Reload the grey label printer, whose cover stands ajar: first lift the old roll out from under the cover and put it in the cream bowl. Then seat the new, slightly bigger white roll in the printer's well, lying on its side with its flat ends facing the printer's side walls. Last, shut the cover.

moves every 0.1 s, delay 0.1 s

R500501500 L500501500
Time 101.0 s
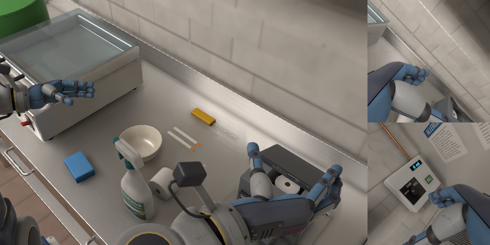C545 R534587319536504593593505463080t513490603i518589604m503590605r489590602e428592237 L440634409597503476478468408081t513510603i518411604m503411605r489410602e410574339

hold
Li501500500r500509501
Lm501500500r500536496
Li502500500m502500500r502554473
Lr502544457
Lr502520462
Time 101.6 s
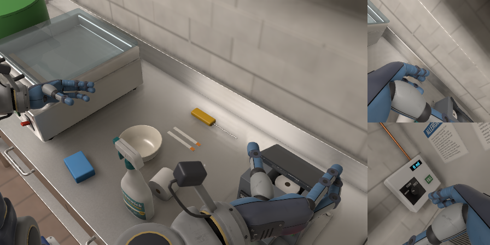C545 R534587319537504593593505463080t513490603i518589604m503590605r489590602e428592237 L440634409597503476478468408081t513510603i519411604m505411605r490458588e410574339

hold
Lr500501494
Lt500499500i500501500m500501500r500499496
L503502498500501502500t500495501i500506501m500505500
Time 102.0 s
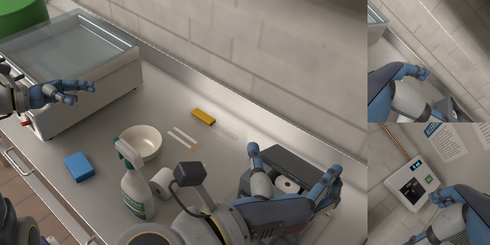C545 R534587319537504593593505463080t513490603i518589604m503590605r489590602e428592237 L440634409597503476478468408081t513511603i520411604m505411605r491467559e410574339

L509505497499503506500t500495501
L516508496497506511500t500495501m500505500
L521511496496507514500t500493501i500503500m500501500r500500499
L524513496497508516500t500486502i500506501m500505501r500500498
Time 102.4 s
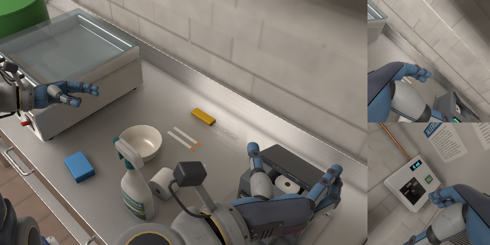C545 R534587319537504593593505463080t513490603i518589604m503590605r489590602e428592237 L445637408595513470477463410076t513505604i520417605m505416605r491466556e411573336

L525513495497509516500t500501500i500499500m500501500r501500500
L526513495497509517500t500504499i500498500r500500501
L526513495499509517500
L526513495501509516500
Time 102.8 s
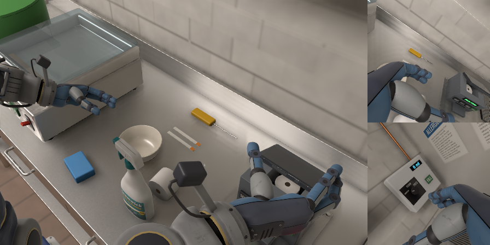C545 R534587319537504593593505463080t513490603i518589604m503590605r489590602e428592237 L455643405584534457476453415072t513502605i520418606m505418605r492466555e413573335

L526512495501509516500
L527512495502509516500
L527512495504509516500
L527513495506510515500
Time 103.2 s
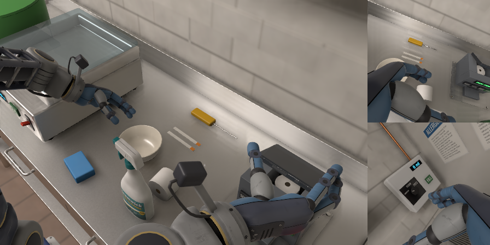C545 R534587319537504593593505463080t513490603i518589604m503590605r489590602e428592237 L466648403567553448475450417074t513504604i520418606m505417605r491466556e415573336

L527512494507510514500
L528512494508510514500
L528511495509511513500
L528511495511511511500
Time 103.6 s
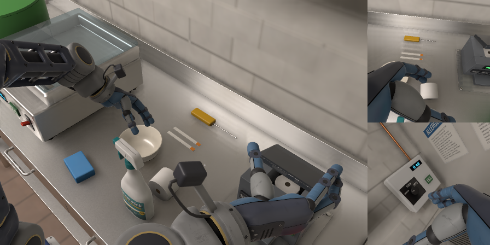C545 R534587319537504593593505463080t513490603i518589604m503590605r489590602e428592237 L478654401545571446473453416074t513504604i520418606m505417605r491466556e418574338

L529511495512511510500
L529511494512511509500
L529510494513511508500
L530510494513511506500
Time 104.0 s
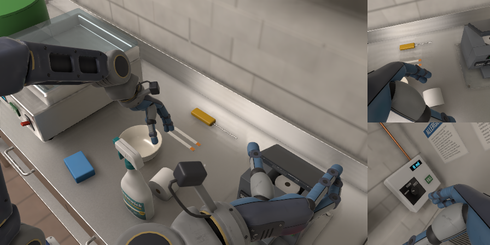C545 R534587319537504593593505463080t513490603i518589604m503590605r489590602e428592237 L488658399528583452466462414074t513504604i520418606m505417605r491466556e421574341

L530510494514512505500
L530509494514512503500
L530509493514512502500
L530509493515512501500
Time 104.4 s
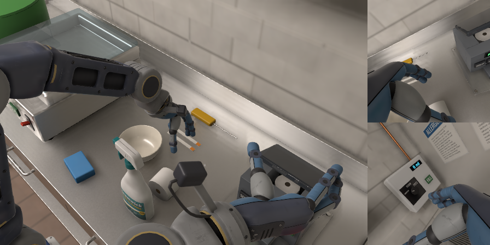C545 R534587319537504593593505463080t513490603i518589604m503590605r489590602e428592237 L502663397513594469452478415074t513504604i520418606m505417605r491466556e428576345

L530508493515512499500
L530508493514512497500
L530508492514512496500
L527507492513511496500
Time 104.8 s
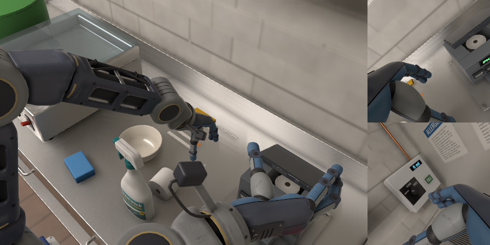C545 R534587319537504593593505463080t513490603i518589604m503590605r489590602e428592237 L514666395510598485438495421074t513504604i520418606m505417605r491466556e433577346

L523506492511509496500
L521505493509508495500
L520505494508509495500
L519504494507508495500
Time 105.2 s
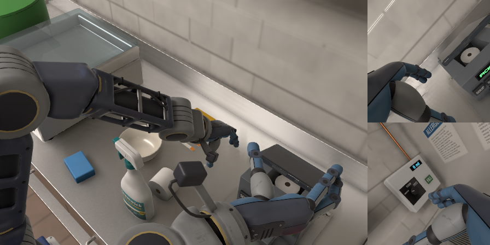C545 R534587319537504593593505463080t513490603i518589604m503590605r489590602e428592237 L526669392516599501427513433074t513504604i520418606m505417605r491466556e443579340

L518503494507508494500
L520504492508509493500
L524505491509510491500
L527505490510511489500
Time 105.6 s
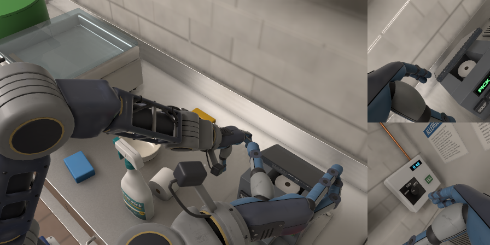C545 R534587319537504593593505463080t513490603i518589604m503590605r489590602e428592237 L535670389526596509420527446074t513504604i520418606m505417605r491466556e453582332

L527505490509512488500
L526505489508512488500
L526505488507512487500
L526505488507512487500
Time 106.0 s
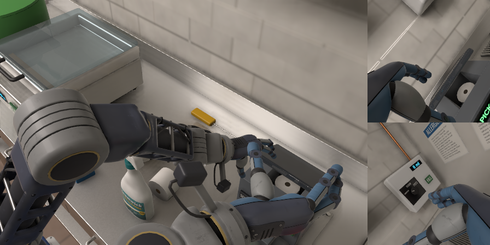C545 R534587319537504593593505463080t513490603i518589604m503590605r489590602e428592237 L547671385544588515419547465074t513504604i520418606m505417605r491466556e465589328

L525505489506512488500
L520504491505510490500
L514503493504507492500
L508502495502504495500
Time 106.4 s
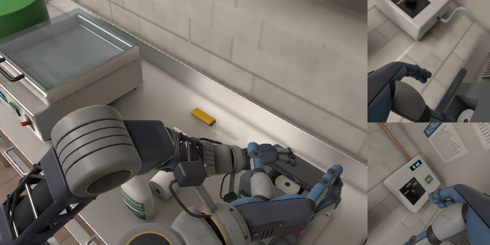C545 R534587319537504593593505463080t513490603i518589604m503590605r489590602e428592237 L557673381559580514423560480074t513504604i520418606m505417605r491466556e472594329

L503502498
L500501500500501499500
hold
hold
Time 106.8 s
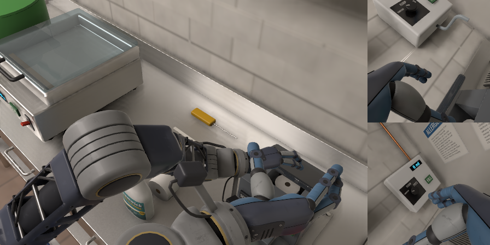C545 R534587319537504593593505463080t513490603i518589604m503590605r489590602e428592237 L559673380563577513425564485074t513504604i520418606m505417605r491466556e474596329

L508507506
L516513513
L522517517e521522508
L524514518500499500500e520523508
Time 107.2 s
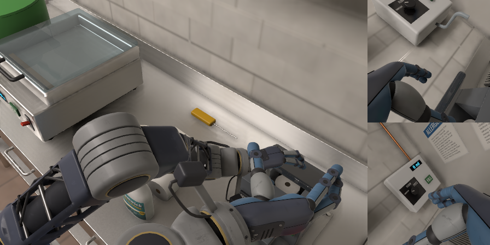C545 R534587319537504593593505463080t513490603i518589604m503590605r489590602e428592237 L563676382563577513425564485074t513504604i520418606m505417605r491466556e477599331

L523502518500499501500e511514510
L520487519500500503500e502503512
L518477518499500504500
L518473518499500504500
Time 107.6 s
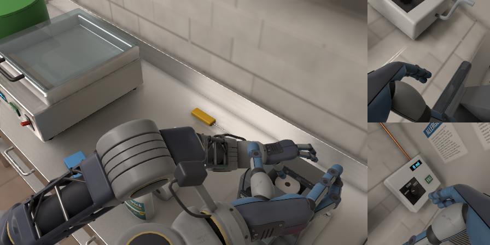C545 R534587319536504593593505463080t513490603i518589604m503590605r489590602e428592236 L573675391560579513423562484078t516508603i520418606m505417605r491466556e482604337

L521476519499500505500t496495501
L522479521499500505500t497496501
L523482523499500505500t497496501
L523487523499500505500e506515523
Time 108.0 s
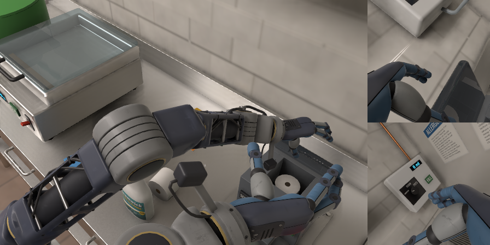C545 R534587319537504593593505463080t513490603i518589604m503590605r489590602e428592236 L582665399554583511418555483075t513504604i520418606m505417605r491466556e481606346

L519491520500500504500e508517518
L513496513500500503500t499503500i500495500m500495500
L500497500499501503500t500505499
L487498486499502504500t500505499
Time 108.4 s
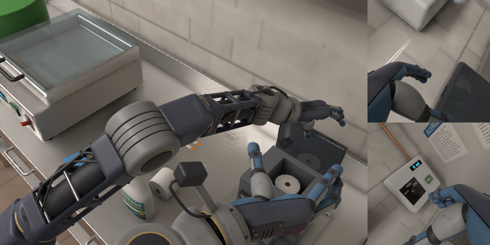C545 R534587319537504593593505463080t513490603i518589604m503590605r489590602e428592237 L589662407549587510415550482078t511505605i520415605m505415605r491466556e483611351

R499501499 L476497474499503506500t501503499
L470498468499503508500
L467501466499504509500
L467508469499505510500
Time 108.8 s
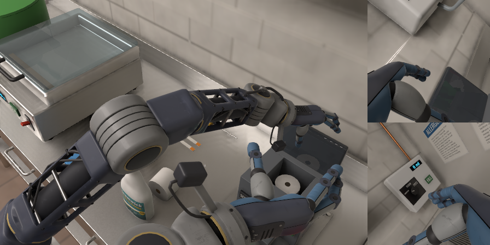C545 R534587319536504593593505463080t513490603i518589604m503590605r489590602e428592237 L580661397542590508411543485081t512508604i520413605m505412605r491466556e477602345

L475523483499506512500
L486537497499506514500
L495544508498505513500
L500542511498505511500
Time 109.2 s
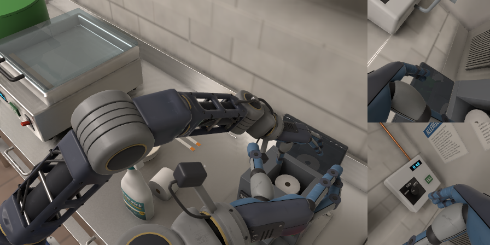C545 R534587319537504593593505463080t513490603i518589604m503590605r489590602e428592237 L569672390524597503403524493081t512509603i520413605m505412605r491466556e477601343

L504539511499504509500
L506535509500503507500
L505527507500502504500
L504519505500501503500
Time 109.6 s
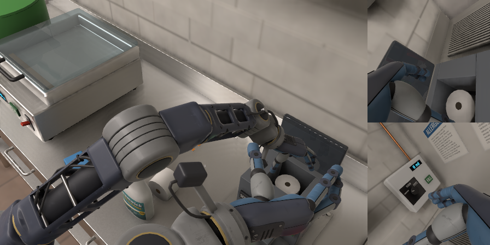C545 R534587319537504593593505463080t513490603i518589604m503590605r489590602e428592237 L571688394512599501401512498081t512509603i520413605m505412605r491466556e485612348

L503510503
L501504501
hold
hold
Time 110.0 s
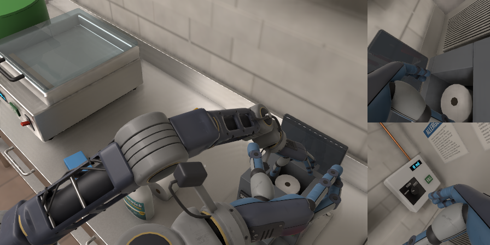C545 R534587319537504593593505463080t513490603i518589604m503590605r489590602e428592237 L572692395510599501401510498081t512509603i520413605m505412605r491466556e487614348

L499508499
L499517499
L499522500
L500523500
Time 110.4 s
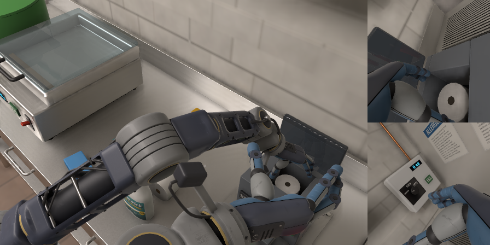C545 R534587319537504593593505463080t513490603i518589604m503590605r489590602e428592237 L572696395510599501401510498081t512509603i520413605m505412605r491466556e488617349

L499524499
L499523499499500499500t500492501i500505501m500506500
L500520500t500486501i500513501m500512500
L500515500500500500500t500493501i500512500m500512500
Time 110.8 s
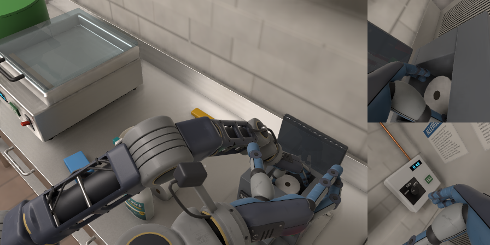C545 R534587319537504593593505463080t513490603i518589604m503590605r489590602e428592237 L572706395511599500401511498076t512505604i520416606m505416605r491466556e489621352

L500508499t500495500i500504500m500505500
Lt500498500i500498500m500499500
Lt501485501i500503501m500504500r500500498
Lt501474499i499512501m500511499
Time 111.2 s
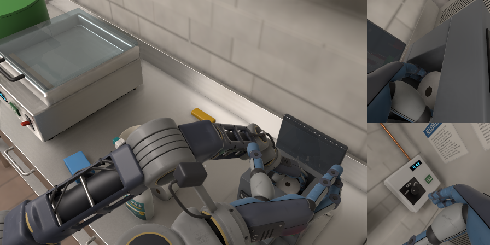C545 R534587319537504593593505463080t513490603i518589604m503590605r489590602e428592237 L572708395511599500401511498067t512501604i520421605m505422605r491466556e490622352

Lt502467496i499517500m500516498r500500497
hold
Li499516500m500516498r500500498
Lr500500498
L499499499r500500498
L499489499
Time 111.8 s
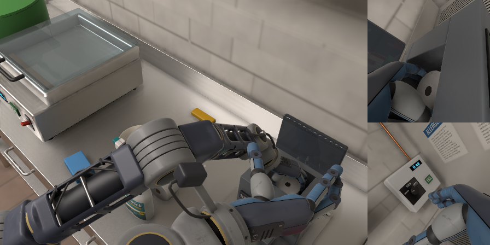C545 R534587319537504593593505463080t513490603i518589604m503590605r489590602e428592237 L572709395510599500401510498063t512498605i520422606m505423605r491466552e490622352

L498476499r500500498
L498464498
L497458498
L497455498r500499498
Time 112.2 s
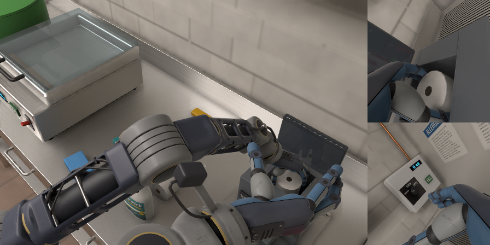C545 R534587319537504593593505463080t513490603i518589604m503590605r489590602e428592237 L571697395511599500401511498063t512498605i520422606m505423605r491466549e486615349

L495456499
L488462502500501498500
L478469508500502495500
L465480516499503491500t503468496i498516500r500499499
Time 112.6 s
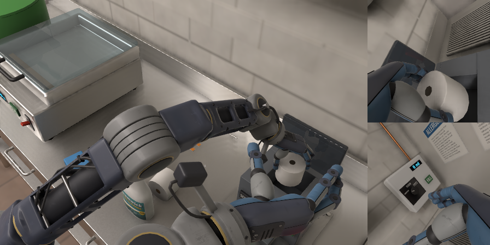C545 R534587319536504593593505463080t513490603i518589604m503590605r489590602e428592237 L567680395513599500401513499063t512498605i520422606m505423605r491465548e479605347

L456489521499504489500e470476517
L451493523500505488500
L451494523500505489500
L451496524499505490500
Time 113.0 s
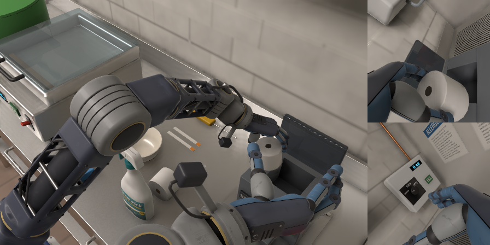C545 R534587319537504593593505463080t513490603i518589604m503590605r489590602e428592237 L549674404529596498404529505063t513498605i520422605m505423605r491464547e467596355

L451498524499505491500
L451500523500505493500
L452503523500505495500
L452505523499505497500
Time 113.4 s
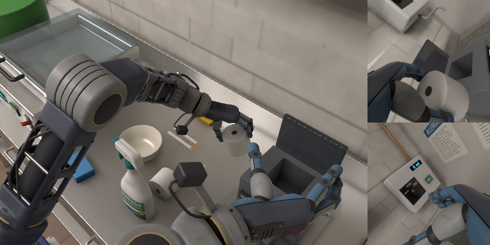C545 R534587319536504593593505463080t513490603i518589604m503590605r489590602e428592237 L529673414540591495409540511063t513498605i520422605m505423605r491464547e458594364

L452507523499505499500
L452508523500506500500e492508521
L453509523500506501500
L454510522500505501500
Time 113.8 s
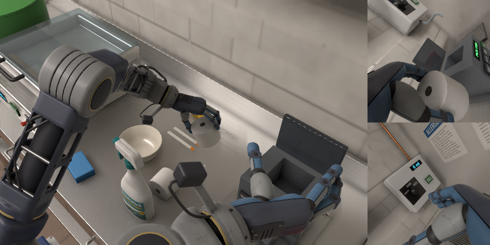C545 R534587319536504593593505463080t513490603i518589604m503590605r489590602e428592237 L508676424541591492411542518063t513498605i520422605m505423605r491464547e454597374

L453511522501505501500
L453510523501506501500
L453510523500506502500t501468496m500515498
L454512522500505503500
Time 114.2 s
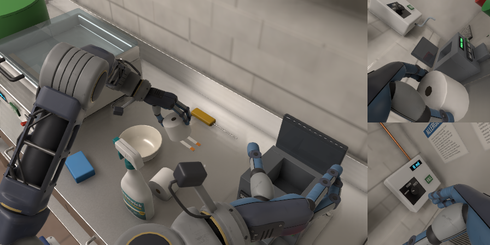C545 R534587319536504593593505463080t513490603i518589604m503590605r489590602e428592237 L488680434539591489412540526063t513498605i520422605m505423605r491464547e448603385

L455514522501504503500
L458520521502503505500
L462527519503502509500
L472534515503500512500
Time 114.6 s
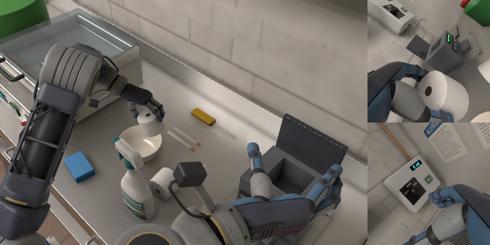C545 R534587319536504593593505463080t513490603i518589604m503590605r489590602e428592237 L470688443532594489411534532063t512498605i520422605m505423605r491464547e444610394

L481537512504498513500
L490531507504498511500
L496520503503498508500
L498510501502498505500
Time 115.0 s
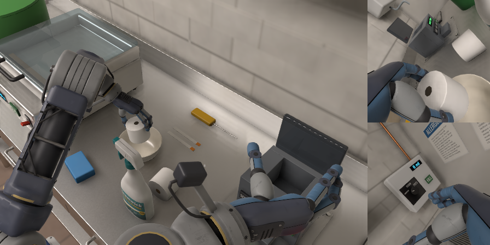C545 R534587319536504593593505463080t513490603i518589604m503590605r489590602e428592237 L462701448516598494407517531063t512498605i520422605m505423605r491464547e446616397

hold
hold
hold
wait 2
L500501499
